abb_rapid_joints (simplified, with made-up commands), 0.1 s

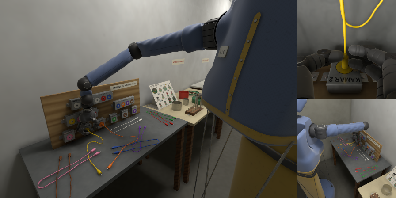R joints 81 52 -110 84 -61 -12 84, 804 -505 57, 11 -12 -99, 78 62 1, 9, tips 0 -17 159, 15 13 159, -15 15 159. Torso joints 881. Base. Camera 501 462 610, -13 -94 -31, -99 13 0
MoveAbsJ [81.2,51.7,-110.4,84.0,-60.6,-12.1,83.8], v10, fine, tool0;
g_MoveTo 9.1;
Set_thumb [0.0,-17.5,158.6];
Set_index [15.2,13.1,159.1];
Set_middle [-15.2,15.0,159.4];
Set_torso [880.9];
Set_base [0.0,0.0,0.0];

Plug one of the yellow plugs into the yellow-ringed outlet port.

MoveAbsJ [81.2,51.7,-110.3,83.9,-60.7,-11.9,83.8], v20, fine, tool0;
g_MoveTo 26.1;
Set_thumb [0.0,-24.6,159.4];
Set_index [15.2,23.4,159.7];
Set_middle [-15.2,22.5,160.0];
Set_base [-0.1,0.1,0.0];
